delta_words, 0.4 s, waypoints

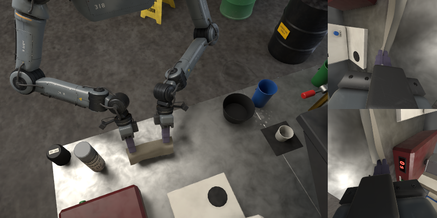R -158 907 320, 17 78 -60, 21 -62 -75, 3. L -18 905 361, 0 77 -64, -21 62 75, 3. Base. Camera 1016, -3 87 49, 100 3 0

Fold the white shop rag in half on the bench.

R right 2 up 4 near 8 tipaway 0 open 2 L right 2 up 4 near 8 tipaway 0 open 2 B500500500
